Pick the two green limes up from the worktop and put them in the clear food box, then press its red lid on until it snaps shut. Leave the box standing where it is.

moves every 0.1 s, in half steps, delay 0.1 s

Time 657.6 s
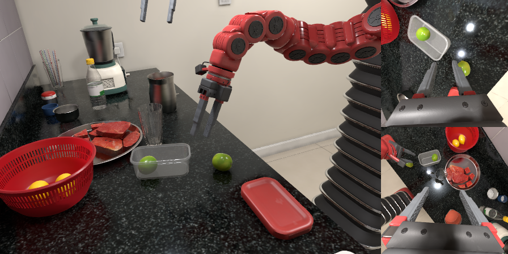C525 R471522487479590462407494536080e526479534 L497588423464591479570541558039e570536454

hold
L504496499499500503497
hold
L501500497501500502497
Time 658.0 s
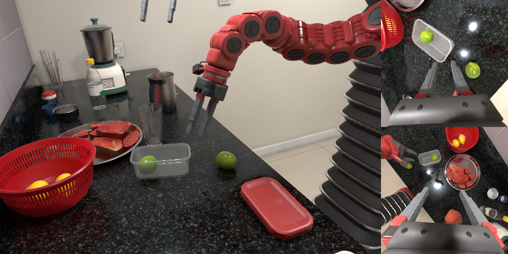C525 R471521487479590462407494536080e526479534 L496588423462590479570543556033e568536453

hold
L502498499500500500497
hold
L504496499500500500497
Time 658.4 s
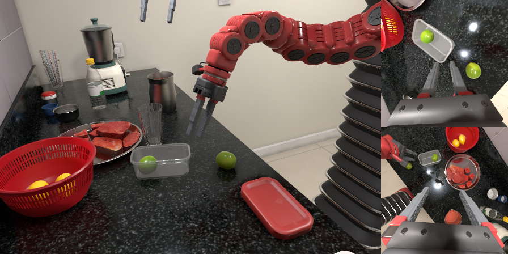C525 R471522487479590462407494536080e526479534 L496588422462590479570543557027e568536453

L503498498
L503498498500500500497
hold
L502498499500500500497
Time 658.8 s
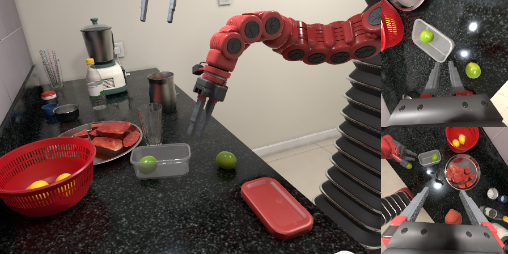C525 R471522487479590462407494536080e526479534 L496588422462590479570543556021e568536453

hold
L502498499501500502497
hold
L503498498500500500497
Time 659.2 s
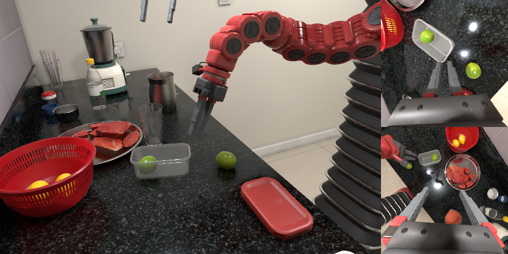C525 R471522487479590462407494536080e526479534 L496588422462590479570543557015e568536453

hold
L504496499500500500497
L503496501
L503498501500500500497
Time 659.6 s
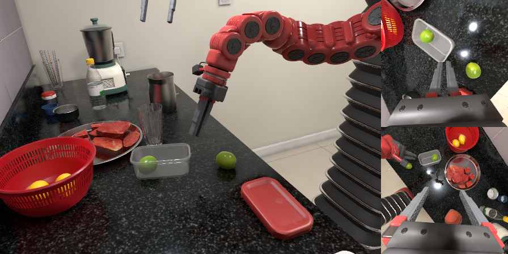C525 R471522487479590462407494536080e526479534 L496588422462590479570543557008e568536453

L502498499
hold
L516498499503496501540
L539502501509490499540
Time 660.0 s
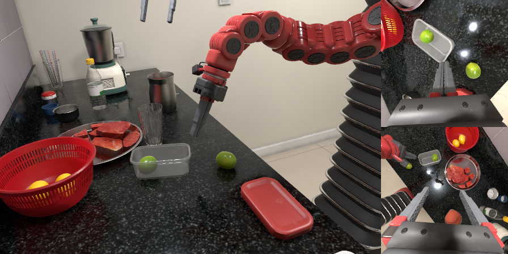C525 R471522487479590462407494536080e526479534 L496588422462590479570543557000e568536453

L564506503518482498540
L582510504524474496540
L590510506527470494540
L593514506529468493530
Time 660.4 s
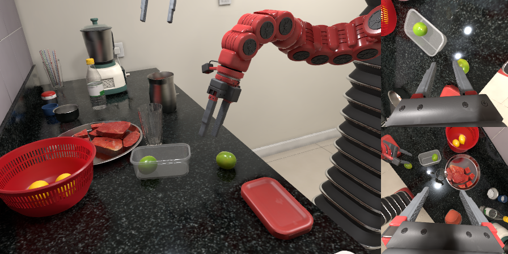C525 R471522487479590462407494536080e526479534 L507589423464592485563536569049e573537456

L580520505526472492500
L559530502520478494500
L535530503513486494500
L519518500
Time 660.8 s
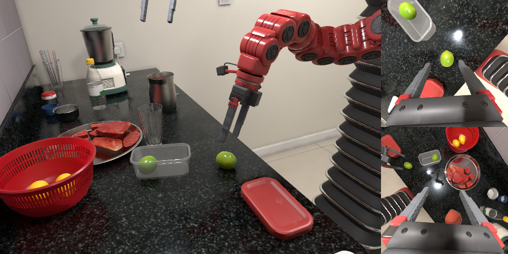C525 R471522487479590462407494536080e526479534 L520594424469595493552523582072e579539458

hold
hold
hold
L497516499
L493536497
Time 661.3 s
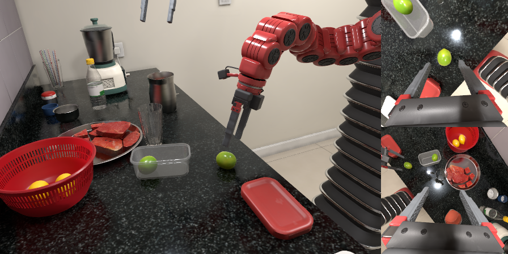C525 R471522487479590462407494536080e526479534 L521595424470595494551521584072e579539458

L490548495
L488548496
L488542496
L489538498
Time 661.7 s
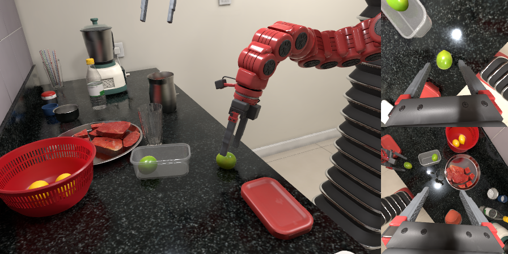C525 R471522487479590462407494536080e526479534 L519603423471596494551521584072e579543455

L493532497
L496528498
hold
L500506500
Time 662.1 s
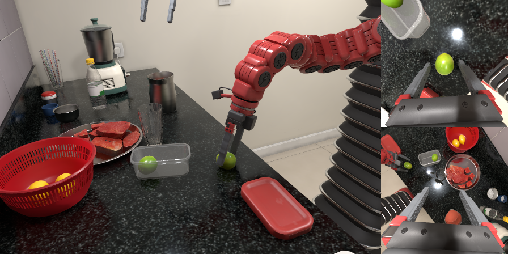C525 R471522487479590462407494536080e526479534 L517609423471595494551521584072e579546453

hold
L503498501501500502497
hold
hold
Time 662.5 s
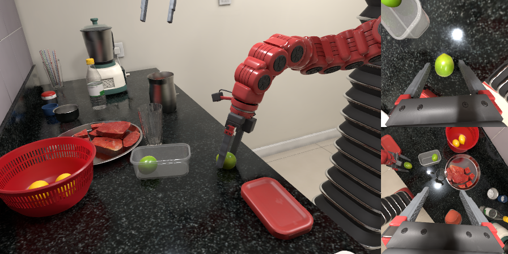C525 R471522487479590462407494536080e526479534 L516610423470595494551521584072e579547452

L503498501500500500497
L503498501500500500497
L502498499500500500497
L502498499500500500497
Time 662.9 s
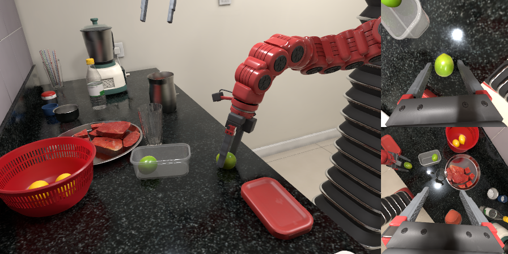C525 R471522487479590462407494536080e526479534 L516610423470595494550521584065e580547453

L502498499500500500497
L503498501500500500497
L504498499500500500497
L503498498500500500497
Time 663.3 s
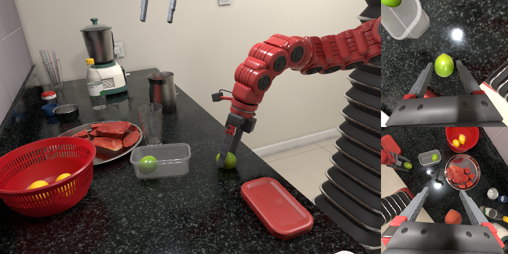C525 R471522487479590462407494536080e526479534 L516610423470595494550521584059e579547452

L502498499500500500497
L502498499500500500497
L502498499500500500497
L502498499500500500497
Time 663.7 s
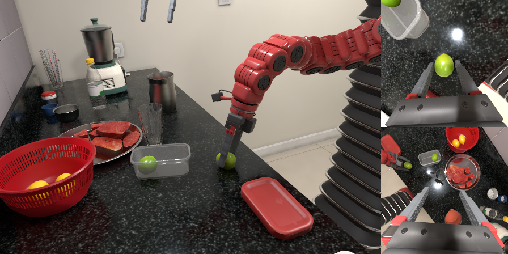C525 R471522487479590462407494536080e526479534 L516610423471595494551521584053e579547452

L502496499500500500497
L503496501500500500497
L503496501501500502497
L503498501501500502497
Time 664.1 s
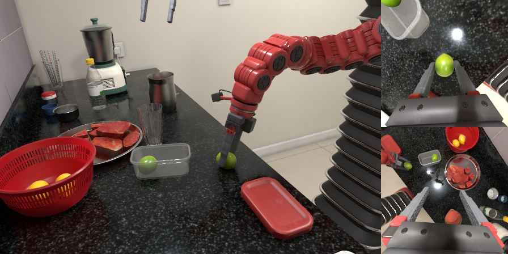C525 R471522487479590462407494536080e526479534 L516610423471595494551521584048e579547452

L503498498
L503498498500500500497
L503498498500500500497
L502498499500500500497
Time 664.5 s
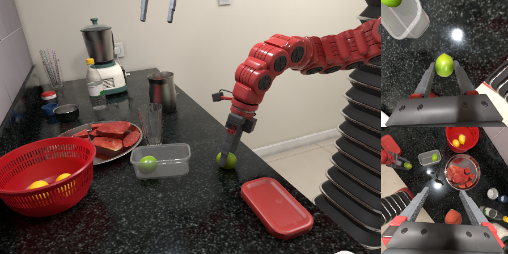C525 R471522487479590462407494536080e526479534 L516610423470595495550520584046e580547452

L502498499500500500497
hold
L502498499500500500497
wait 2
L502474499498502501500
L502448499494506502500
L496418498486512504500
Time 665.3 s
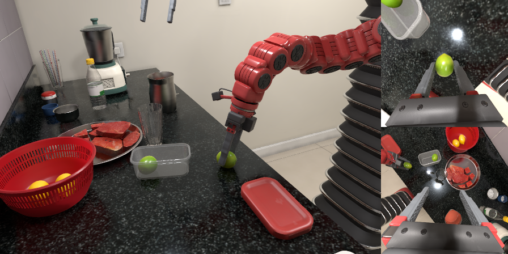C525 R471522487479590462407494536080e526479534 L516608423470595494551521583045e579546452

L488404496479520504500
L456408495474526505500
L420424495472530504500
L396450494469530504500
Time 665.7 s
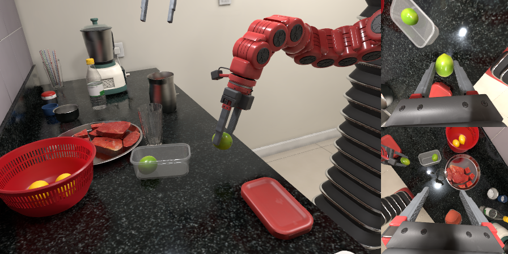C525 R471521487479590462407494536080e526479534 L512593422466593486560533573045e577540457

L386466491470528505500
R503498498 L393482494473526506500
L406488495478524507500
L424498497484520508500
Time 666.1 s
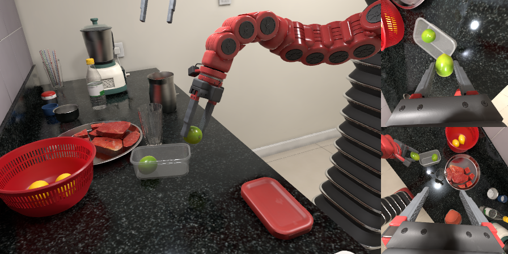C525 R471522487479590462407494536080e526479534 L491588421462589476571545555045e566536452

L446510497492512505500
L467506497496508505500
L488504496
hold
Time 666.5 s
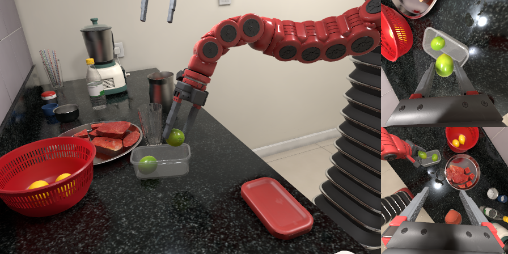C525 R471522487479590462407494536080e526479534 L482589421458587473573550546045e560534446

hold
hold
L496514501
L488534500
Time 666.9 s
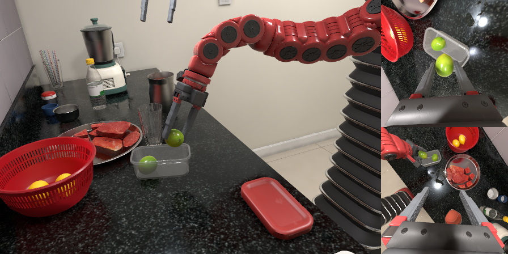C525 R471522487479590462407494536080e526479534 L481590421458587473573550546045e560534446

L484548498
L483548497e478498467
L486546500
L489542498
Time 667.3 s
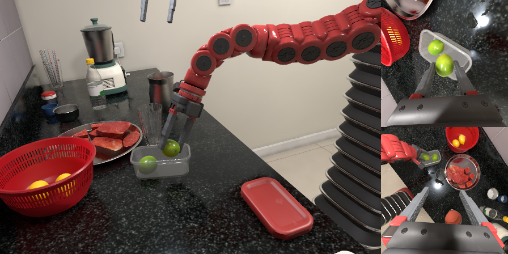C525 R471522487479590462407494536080e526479534 L478598421458586473573550546045e558535442

L488534496
L492532498
L493526500
L494520499
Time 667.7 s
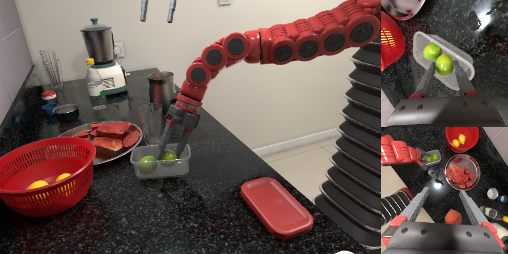C525 R471522487479590462407494536080e526479534 L476606421458587473573550546045e554535438

L497508499
L503504498500500500507
hold
hold
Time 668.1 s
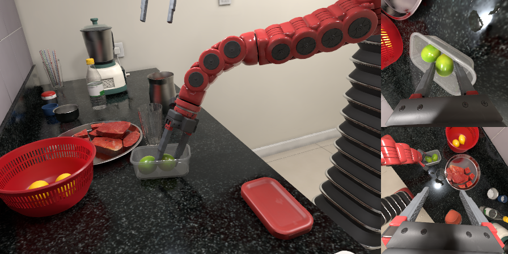C525 R471522487479590462407494536080e526479534 L475608420458587473573550546050e552534437

hold
L503498501
hold
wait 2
L510476501
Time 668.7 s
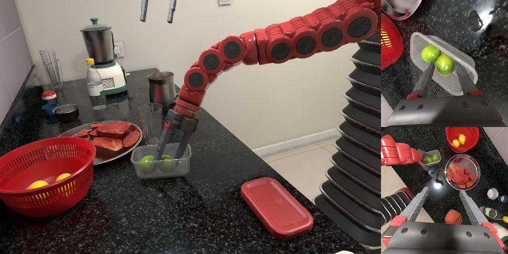C525 R471522487479590462407494536080e526479534 L475608420458587473573550546052e552534437

L520450501
L532422501
L541406497
L563416483497500492500
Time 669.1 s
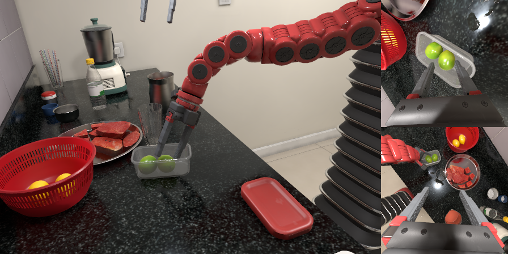C525 R471522487479590462407494536080e526479534 L478599421457587474573550546052e559535442

L583436467496502483500e531482525
R502498499 L600468449492502474500e527488516
L610498438491502468497e520500506
Re497500499 L615516432490502466500e518510498
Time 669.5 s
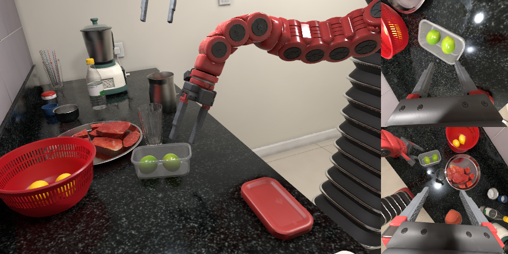C525 R471522487479590462407494536080e526479534 L490588417463589473577546544052e564534447

L617522431490504463500
L616522429491504465497
L616522429490504463497
L616522429490504463497
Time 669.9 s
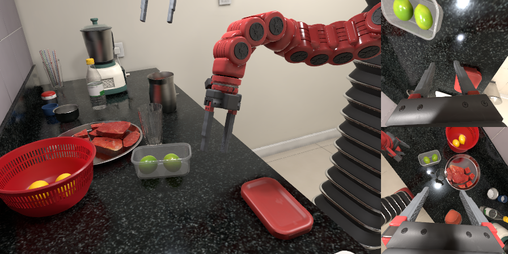C525 R471522487479590462407494536080e526479534 L510592405480593469586532540048e568536447

L617520431491502465497
L614520430490502466497e513516484
L611520432491502468497e513510484
L599520440492504469497e512508485
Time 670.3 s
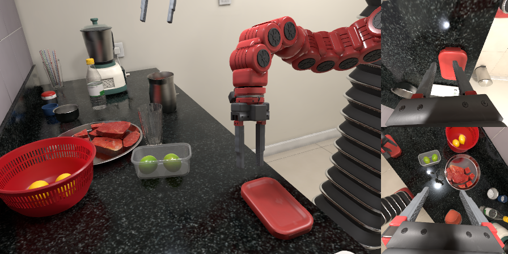C525 R471522487479590462407494536080e526479534 L530596393498593465592516537042e571541445

R503496498 L586522449494504473497e511518481
L565528460495502482497e512522482
R503498498 L546532472497500488497
L526524485498500494497
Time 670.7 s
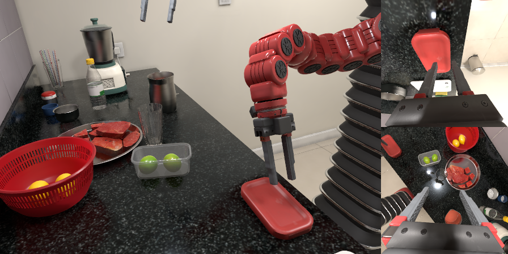C525 R471521487479590462407494536080e526479534 L545601384512591461594502534036e574543443

L513512494499500498497
L504502499500500500497
L503498501500500500497
L503498501500500500497
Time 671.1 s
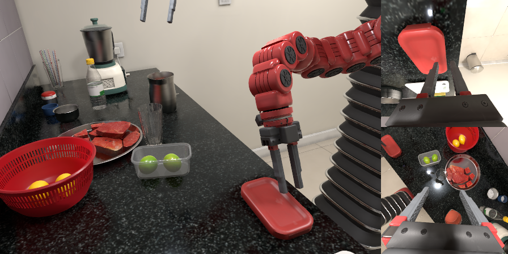C525 R471522487479590462407494536080e526480534 L549604382515591460594500534030e575546442

hold
hold
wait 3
L503502501
L503506501
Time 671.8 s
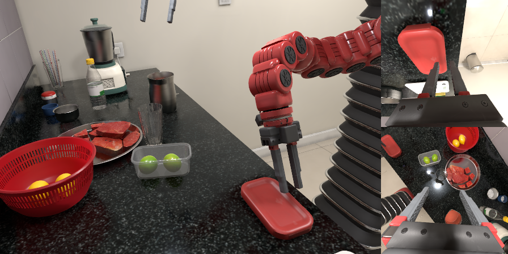C525 R471522487479590462407494536080e526480534 L549604382515591460594500534027e575546442

L503510501
L503512501
L503512501
L503512501
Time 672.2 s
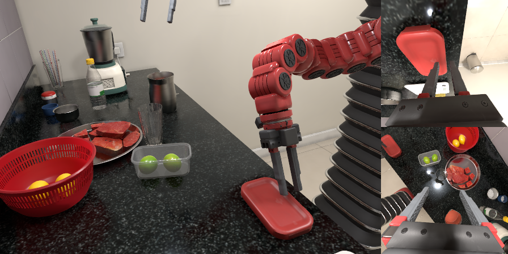C525 R471522487479590462407494536080e526480534 L549606382515591460594500535027e576547442

L502512499
L502512499
L502512499
L502498499
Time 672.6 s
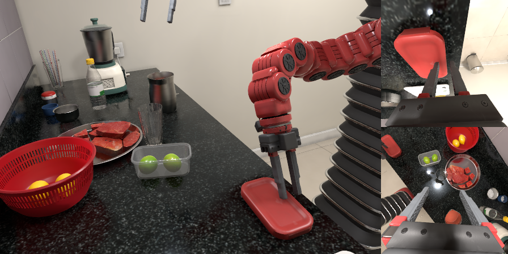C525 R471522487479590462407494536080e526480534 L548609382515591460594500535027e576548441

hold
L502498499
hold
hold
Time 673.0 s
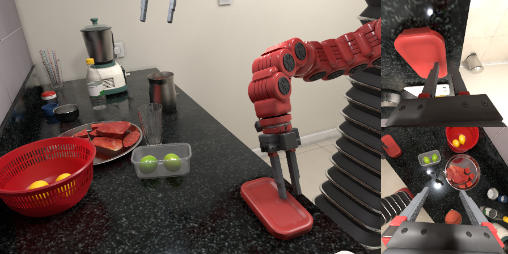C525 R471522487479590462407494536080e526480534 L548609382515591460594500534027e576548441

hold
L503498501500500500493
hold
hold
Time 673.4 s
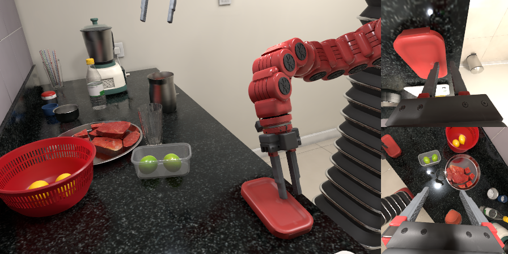C525 R471522487479590462407494536080e526480534 L548609382515591460594500534027e576548441

L503498498500500500493
L503498498500500500493
L503498498500500500493
L503498501500500500495
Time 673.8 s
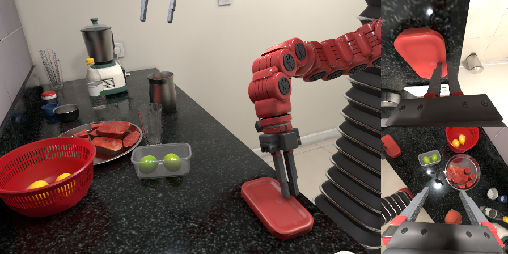C525 R471522487479590462407494536080e526480534 L549609382515591460594500534012e576548441

hold
hold
L502498499500500500496
L502498499501500502504
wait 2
